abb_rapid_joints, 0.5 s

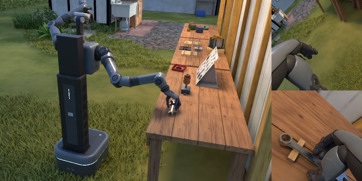R joints -45 38 88 71 47 -70 -1, -172 -842 868, -1 -1 -100, 6 -100 1, 39, tips 17 18 123, 26 73 124, 6 74 124, -13 40 67. L joints 98 70 -49 100 85 -99 52, 577 184 1253, 0 0 -100, -100 -1 0, 96, tips 17 13 122, 29 -106 123, 6 -107 125, -18 -107 121. Torso joints 566. Base. Camera -1837 -1077 1719, 87 27 -41, 31 -95 4
T_ROB_R: MoveAbsJ [-45.3,38.2,88.0,71.2,46.6,-69.7,-0.5], vmax, fine, tool0;
T_ROB_R: g_MoveTo 39.0;
T_ROB_R: Set_thumb [16.8,18.4,123.4];
T_ROB_R: Set_index [26.0,73.5,124.4];
T_ROB_R: Set_middle [5.6,74.3,124.4];
T_ROB_R: Set_ring [-13.1,40.1,67.1];
T_ROB_L: MoveAbsJ [97.6,69.7,-49.2,100.2,85.0,-99.1,52.1], vmax, fine, tool0;
T_ROB_L: g_MoveTo 96.0;
T_ROB_L: Set_thumb [16.9,12.7,121.9];
T_ROB_L: Set_index [29.1,-106.0,123.5];
T_ROB_L: Set_middle [5.6,-106.9,124.6];
T_ROB_L: Set_ring [-18.0,-107.0,121.0];
Set_torso [565.9];
Set_base [0.0,0.0,0.0];

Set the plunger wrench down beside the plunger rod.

T_ROB_R: MoveAbsJ [-45.5,38.4,88.1,71.3,46.7,-69.9,-0.5], vmax, fine, tool0;
T_ROB_R: g_MoveTo 26.8;
T_ROB_R: Set_thumb [16.9,27.0,122.4];
T_ROB_R: Set_index [25.6,67.7,123.4];
T_ROB_R: Set_middle [5.6,67.7,123.4];
T_ROB_R: Set_ring [-13.1,40.0,65.1];
